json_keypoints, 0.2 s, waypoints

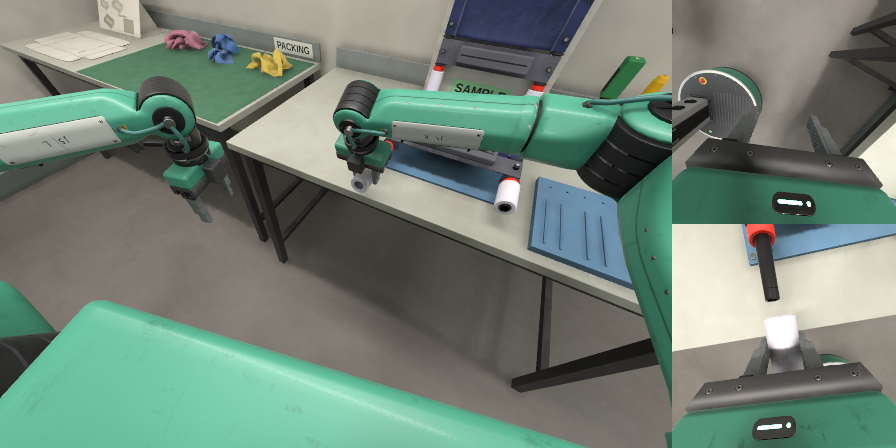R 621 77 879, 33 -10 -94, -26 -97 1, 41. L 430 369 893, 0 0 -100, 100 -1 0, 72. Base. Head 15 51. Camera 129 23 1292, 61 16 -78, 26 -97 0
{"right": {"points": [580.8, 88.6, 992.0, 628.7, 106.8, 879.2, 612.8, 47.5, 879.6]}, "left": {"points": [430.0, 369.0, 1013.0, 476.0, 369.0, 893.0, 384.0, 369.8, 893.0]}, "base": [0.0, 0.0, 0.000], "head": [0.262, 0.885]}

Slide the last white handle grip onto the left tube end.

{"right": {"points": [588.7, 92.0, 988.4, 635.3, 106.2, 875.8, 622.1, 56.3, 875.8]}, "left": {"points": [429.9, 368.7, 1013.1, 476.0, 368.6, 893.2, 383.9, 369.5, 893.1]}}
